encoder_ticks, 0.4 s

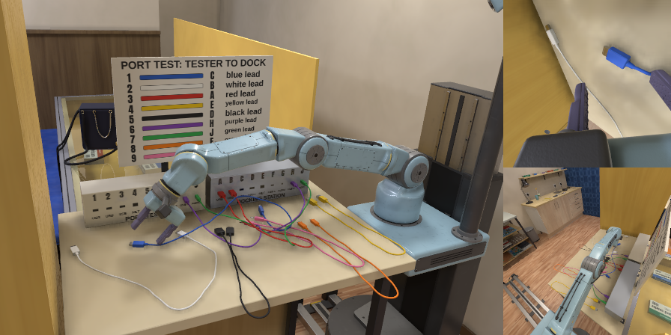R joints -3 69 -2 28 -13 46 82, 910 34 66, 68 -1 -73, -73 -1 -68, 69. Torso joints 429. Base. Camera 1057 973 599, -39 -84 -38, -91 41 5
2010,2835,2022,2367,1900,2577,2976,69,429,0,0,2048

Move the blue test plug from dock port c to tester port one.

1967,2768,2003,2507,1896,2579,3017,72,429,0,0,2048
